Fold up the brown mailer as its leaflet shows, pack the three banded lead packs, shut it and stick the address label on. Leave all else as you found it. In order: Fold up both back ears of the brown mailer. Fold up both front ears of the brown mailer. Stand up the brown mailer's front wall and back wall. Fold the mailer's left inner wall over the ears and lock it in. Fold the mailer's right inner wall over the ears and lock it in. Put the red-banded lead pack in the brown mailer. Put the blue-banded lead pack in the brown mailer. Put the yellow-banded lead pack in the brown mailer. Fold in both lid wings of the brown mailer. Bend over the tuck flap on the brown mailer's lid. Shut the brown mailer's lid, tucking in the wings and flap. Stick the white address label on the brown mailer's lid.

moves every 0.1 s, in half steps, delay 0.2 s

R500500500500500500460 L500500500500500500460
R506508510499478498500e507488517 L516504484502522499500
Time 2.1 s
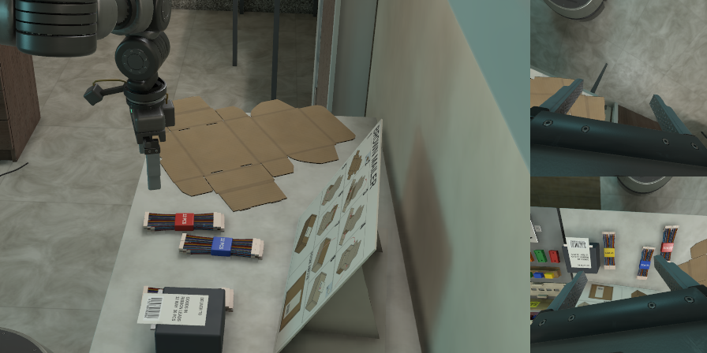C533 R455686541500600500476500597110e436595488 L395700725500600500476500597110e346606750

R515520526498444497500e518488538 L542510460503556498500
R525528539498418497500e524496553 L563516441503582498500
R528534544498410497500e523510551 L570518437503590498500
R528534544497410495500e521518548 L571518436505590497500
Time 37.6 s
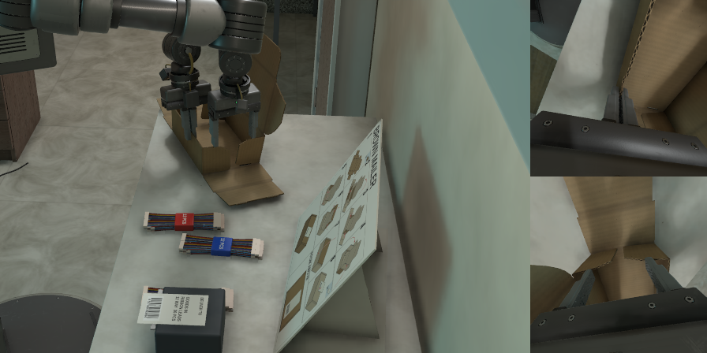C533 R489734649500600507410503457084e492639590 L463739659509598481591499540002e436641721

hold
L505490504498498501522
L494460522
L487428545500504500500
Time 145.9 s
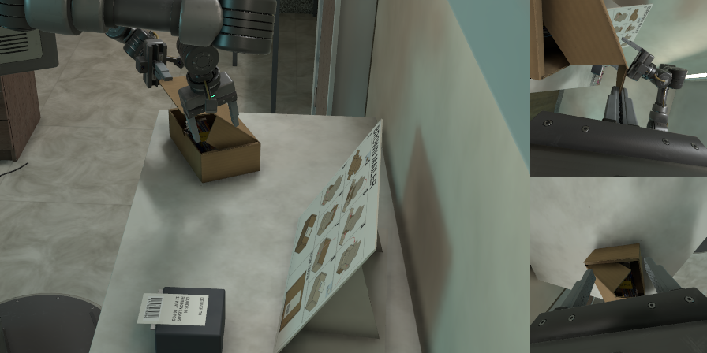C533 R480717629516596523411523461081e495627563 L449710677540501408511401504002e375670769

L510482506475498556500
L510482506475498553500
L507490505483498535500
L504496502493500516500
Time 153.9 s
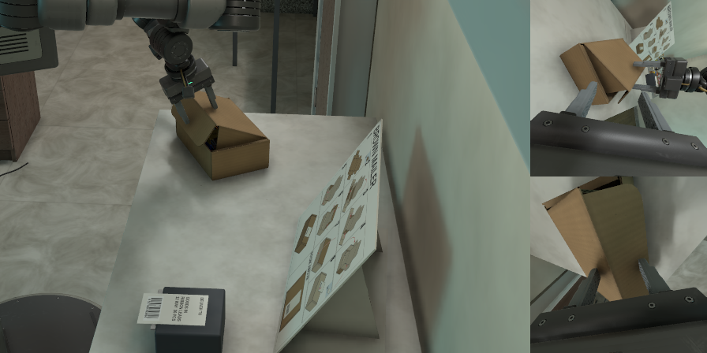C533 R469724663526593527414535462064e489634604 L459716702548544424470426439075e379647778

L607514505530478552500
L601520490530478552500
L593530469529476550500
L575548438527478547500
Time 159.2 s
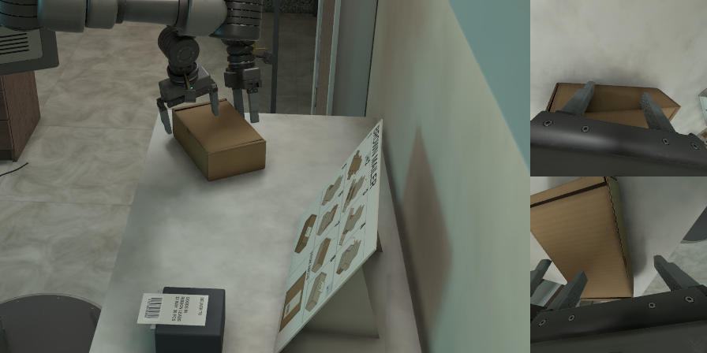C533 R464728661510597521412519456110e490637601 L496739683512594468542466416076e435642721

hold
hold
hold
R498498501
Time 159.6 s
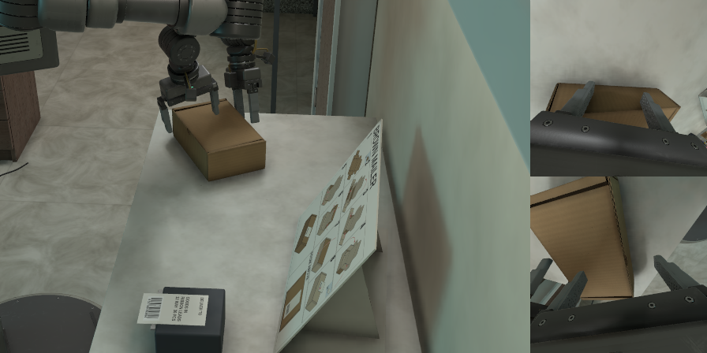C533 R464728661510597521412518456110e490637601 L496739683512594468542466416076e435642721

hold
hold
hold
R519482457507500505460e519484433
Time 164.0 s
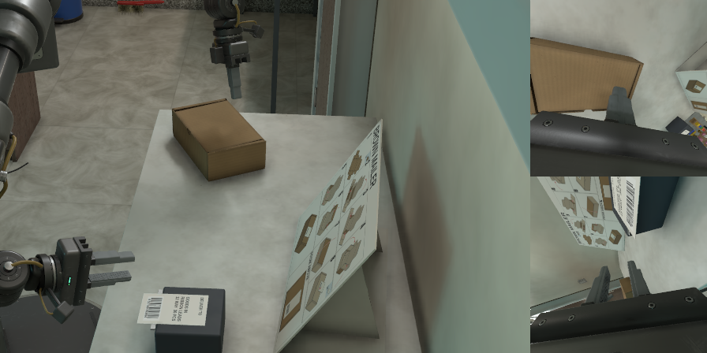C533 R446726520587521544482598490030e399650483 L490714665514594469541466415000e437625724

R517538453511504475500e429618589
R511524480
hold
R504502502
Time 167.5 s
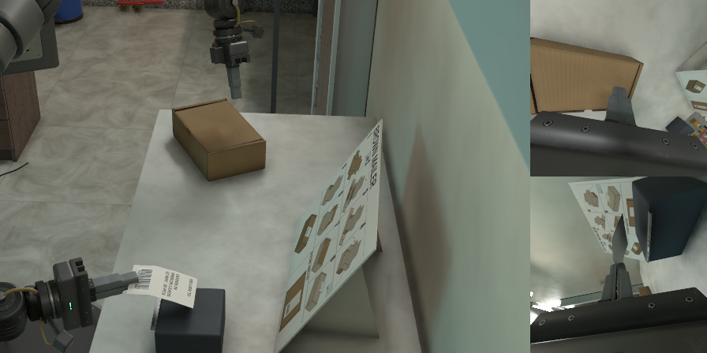C533 R452719510591501540499600500000e374658490 L490714665514594469541466415000e437625724

R534498635501484502500e561508490
R534500635501484502500e560516496
R531500634498484501500
R530500635498484501500
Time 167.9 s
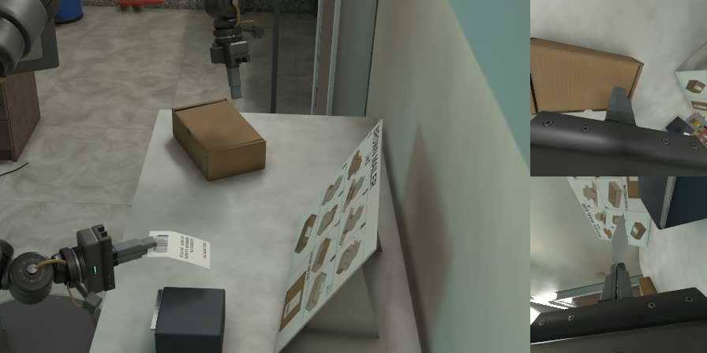C533 R458718534588501548499600501000e384656487 L490714665514594469541466415000e437625724

R530498635500484500500
R531498634501484502500
R531500634499484503500
R531500634498484501500
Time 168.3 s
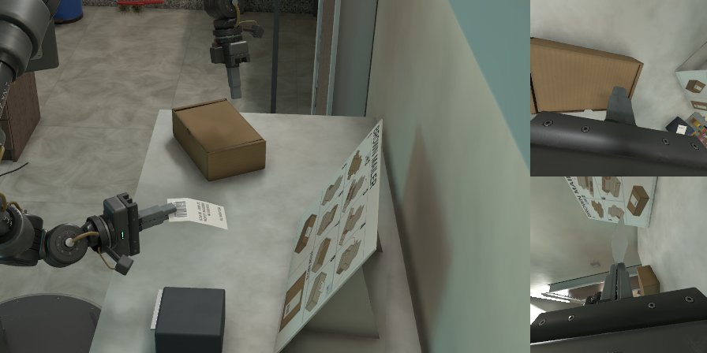C533 R464718560583501556498600500000e392663489 L490714665515594469541466415000e437625724

R531500634498484501500
R531500634500484500500
R533500633501484502500
R533500633499484503500
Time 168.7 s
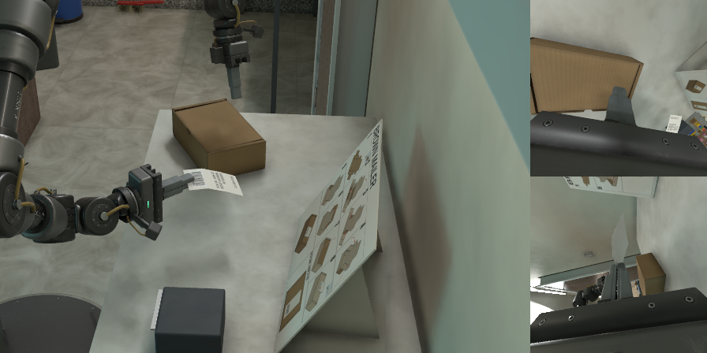C533 R470718587576502564498600499000e399675495 L490714665514594469541466415000e437625724

R532500636499484503500
R531500634498486501500
R528500636498486501500
R514502637499488503500
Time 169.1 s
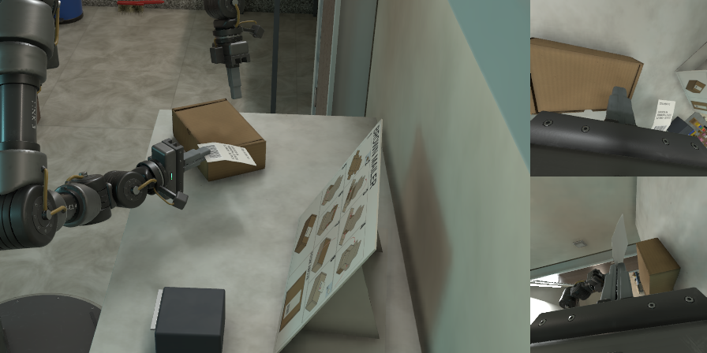C533 R476718613570503572497600499000e406689507 L490714665514594469541466415000e437625724

R497508635499490505500
R475512628499494505500
R459514621497496506500
R458512603
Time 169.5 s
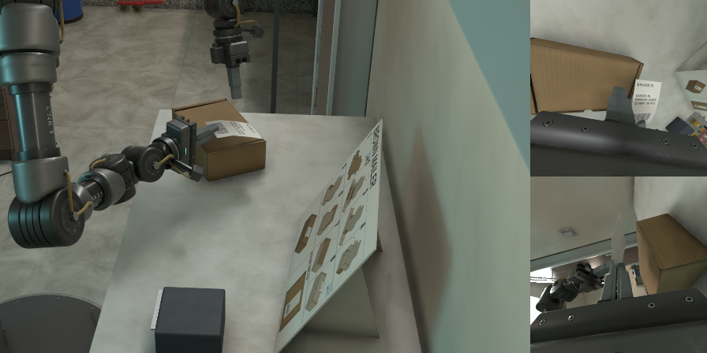C533 R478719639564504576495600498000e412702525 L490715665514594469541466415000e437625724

R465510580498500504500
R480506546
R491502517499500503500
hold
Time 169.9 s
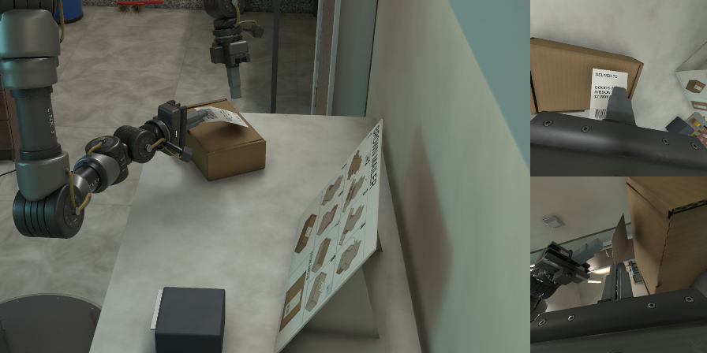C533 R471721658564507577492600497000e408710543 L490714665515594469541466415000e437625724

R501500497
hold
hold
R501518502 L504524502
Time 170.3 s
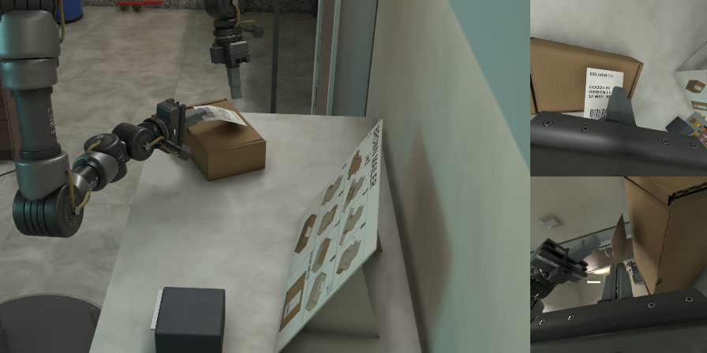C533 R471721658563508577491600497000e407711545 L490714665514594469541466415000e437625724

R501534502498500501500 L506548503
R503542501499500503500 L505560501
R503536501499500503500 L506552503
R500524500 L504544502
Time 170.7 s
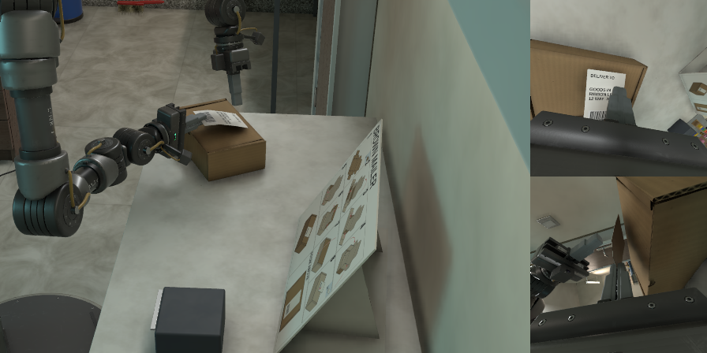C533 R471725659563509577491600496000e407711546 L490720665514594469541466415000e437628723

L501536502
L500528500
L500526500
L500524500
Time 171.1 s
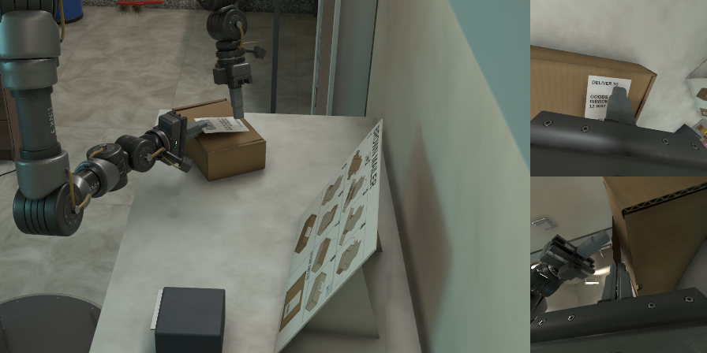C533 R471729659563509577490599496000e407712547 L491729666514594469541466415000e437635721

R500500500500500500512 L501522502
hold
R500500500 L500506500
hold
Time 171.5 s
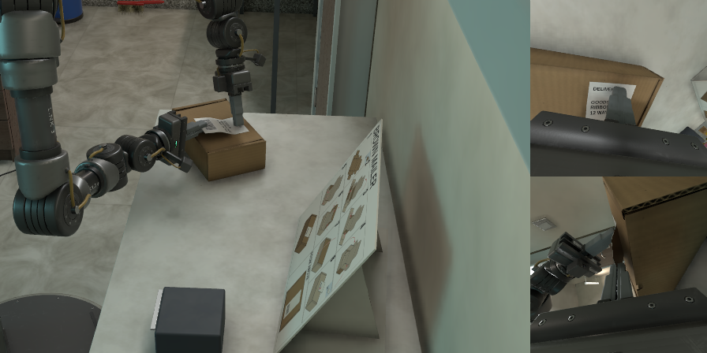C533 R471729659563510577490599496000e407712547 L491733665514594469541466415000e437638720

L500506500500502500500
hold
R497498495
R480494473
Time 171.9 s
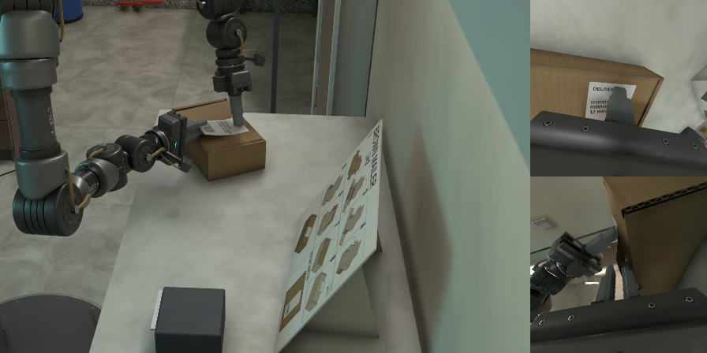C533 R471729659563509577490599496012e407712547 L491733665515594469540466415000e437638720

R463488448500500500540 L500504500
R470480427500500500540 L500496500
R492474422500500500540 L497488499
R515472422500500500534 L479482491
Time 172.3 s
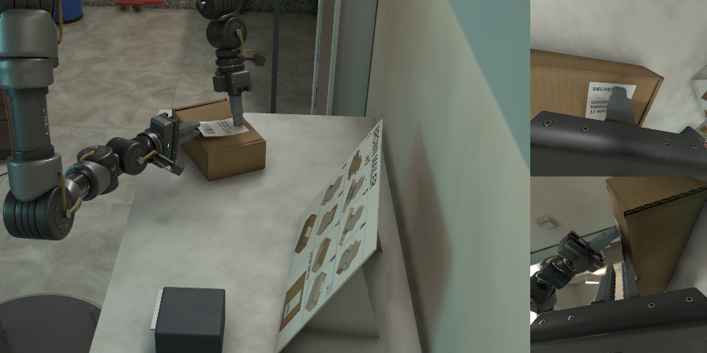C533 R466728652563510577490599496019e404710541 L491733665515594469540466415000e437638720

R529474423 L462486483
R537472423 L463498484
R537472423 L478512490
R537472423e534446432 L491520496
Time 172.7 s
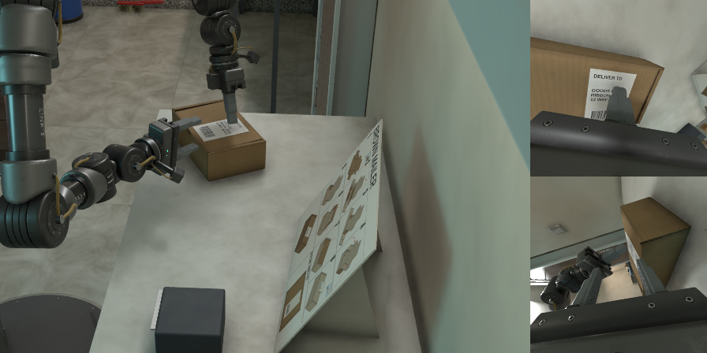C533 R469722636563510577490599496060e405703526 L486730663515594469540466415000e436637722

R537474428 L498520497
R534474432 L500512500
R529480442 L500506500
R518486464 L500498500
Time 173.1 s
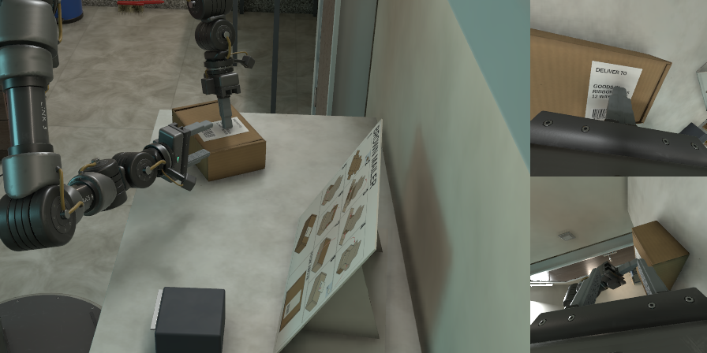C533 R476717621563510577490599496060e412693513 L485733662515594469540466415000e436639723

L496488498
R502498499 L481482490
L462484483e498486513
L462498483
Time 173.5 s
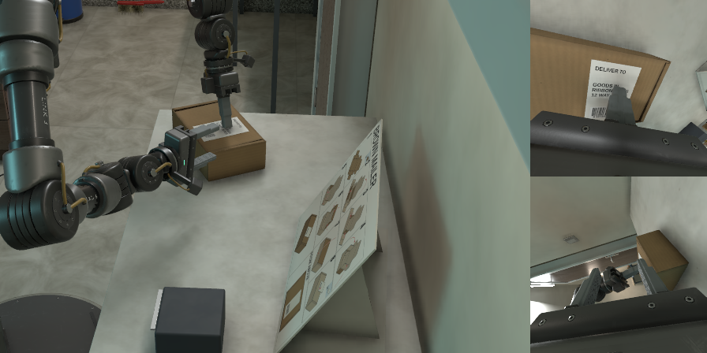C533 R479714615563510577490599496060e415686506 L484732662514594469540466415000e436638723

L475512489
L491520496
L497520499
L501514502
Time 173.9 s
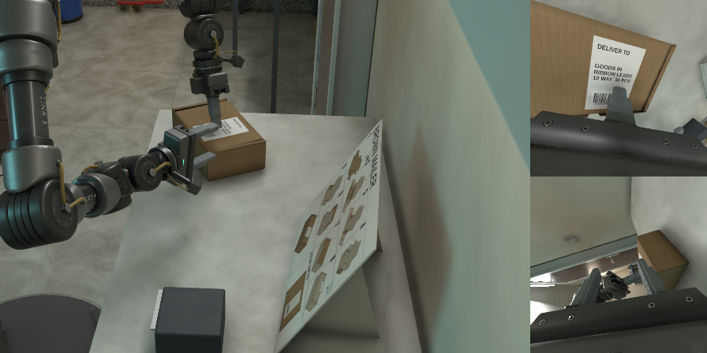C533 R479714615563510577490599496060e415686506 L478732659515594469540466415000e435637725

L500504500
L500496500
L497486499
L481482490
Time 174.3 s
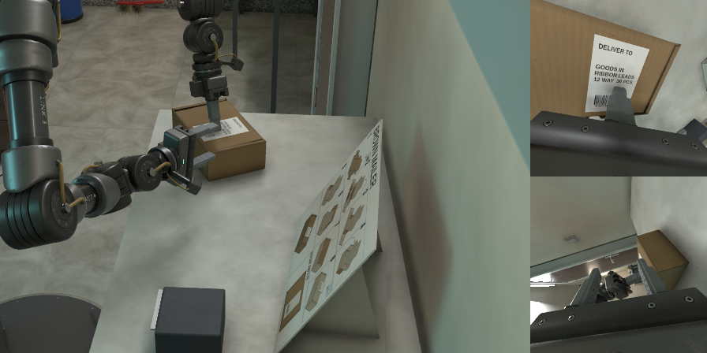C533 R479714615563510577490599496060e415686506 L478733659515594469540466415000e435639724

L463486484
L463498484
L478512490
L491520496
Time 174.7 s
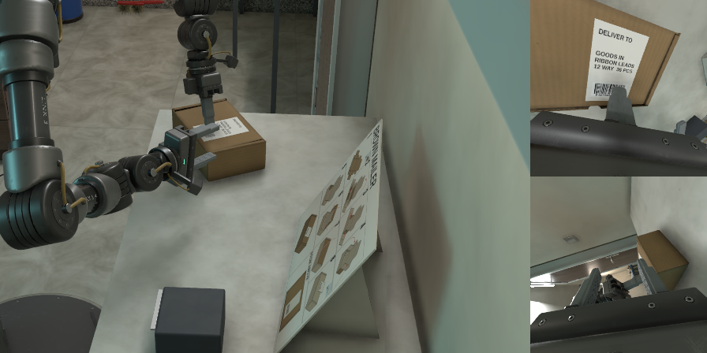C533 R479714615563510577490599496060e415686506 L474731657515594469540466415000e435638726

L499520498
L500512500
L500504500
L500496500
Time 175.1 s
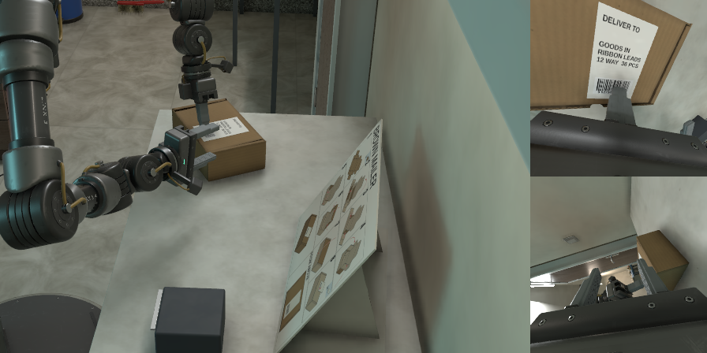C533 R479714615563510577490599496060e415686506 L472734656514594469540466415000e434640726

L500480500
L500448507
L498420520500500500540
L487420549504500502540e492430542
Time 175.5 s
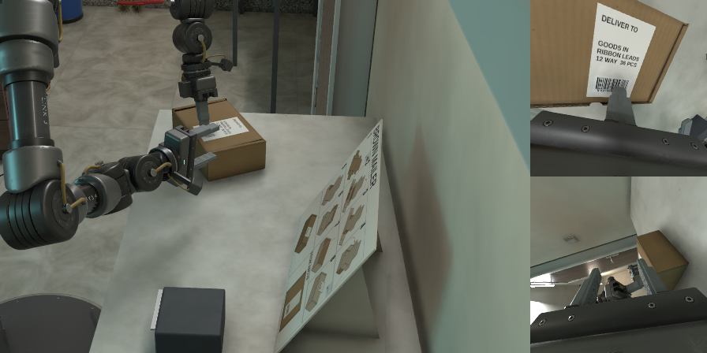C533 R479714615563510577490599496060e415686506 L472731656514594469540466415000e434639726

L477438576507500505540
L470458591510500506540
L468466597509500504538
L467468595509500504500
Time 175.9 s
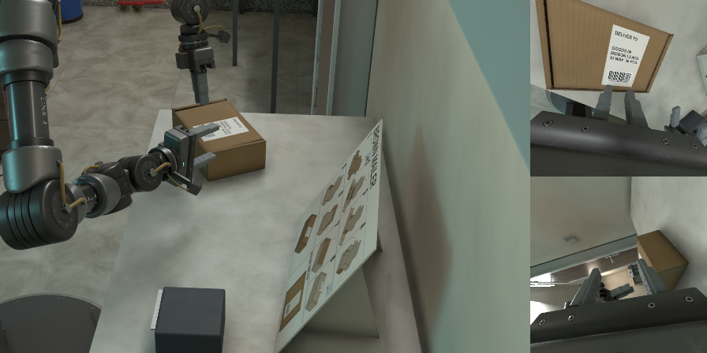C533 R479714615563510577490599496060e415686506 L469717667513595472540469414029e433627734

L468466597510500506500
L468468592508500507500
L473472580507500505500e462464547
L482484552e477474525
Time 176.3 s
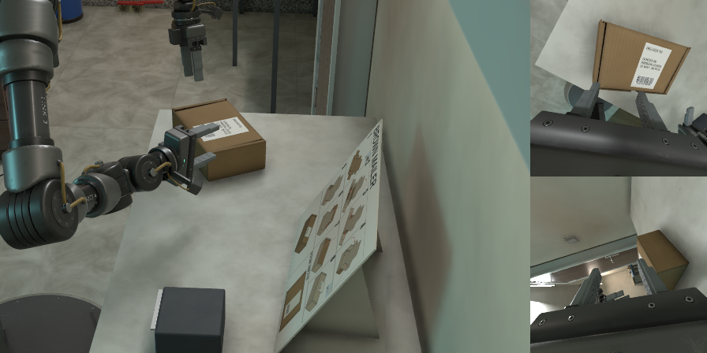C533 R479714615563510577490599496060e415686506 L463711686511597479541476412060e426619746

L493494520
hold
hold
hold
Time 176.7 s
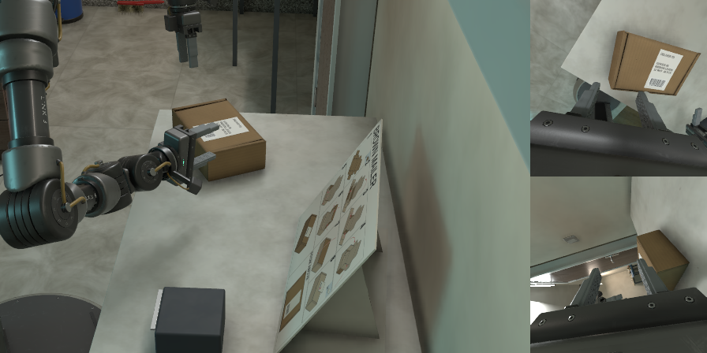C533 R479714615563510577490599496060e415686506 L460708695509598481542479412060e420614753

hold
hold
R499500498
hold
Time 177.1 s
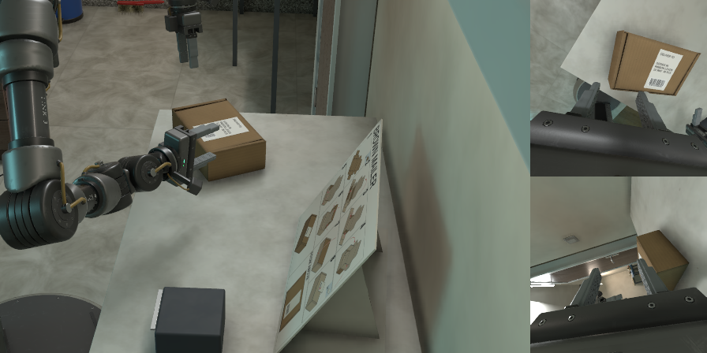C533 R479714615563510577490599496060e415686506 L460708695509598481542479412060e420614753

hold
R498500501
R498500501
hold
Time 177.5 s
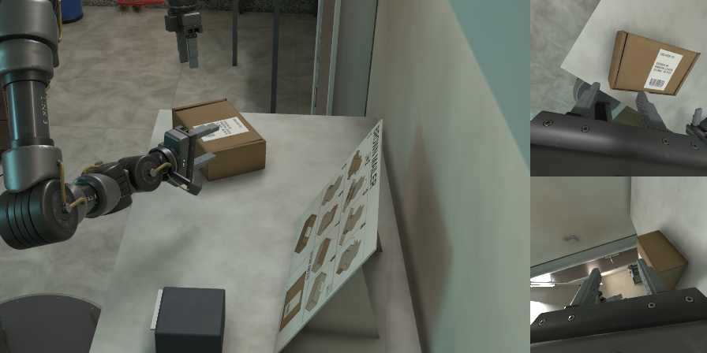C533 R479714615563510577490599496060e415686506 L460708695509598481542479412060e420614753

hold
hold
hold
hold
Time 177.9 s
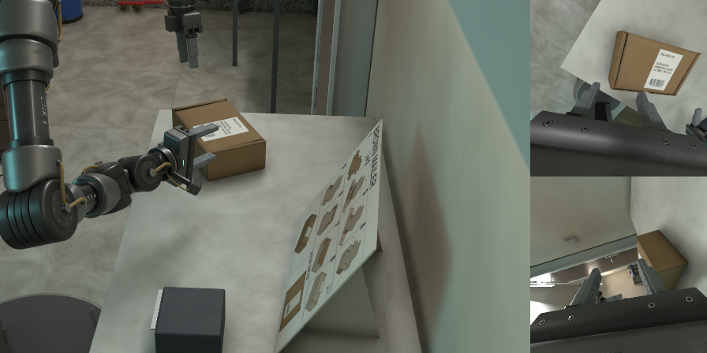C533 R479714615563510577490599496060e415686506 L460708695509598481542479412060e420614753

hold
hold
hold
hold
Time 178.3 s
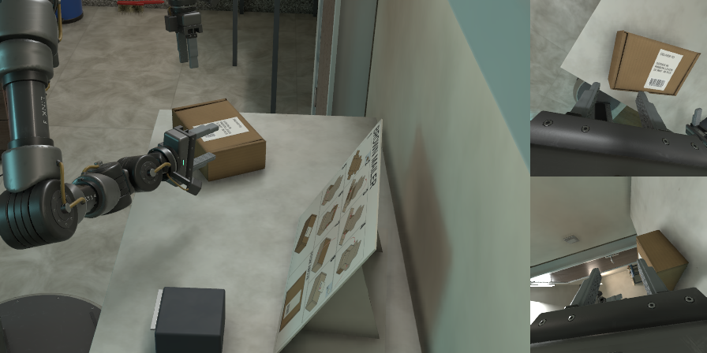C533 R479714615563510577490599496060e415686506 L460708695509598481542479412060e420614753

done
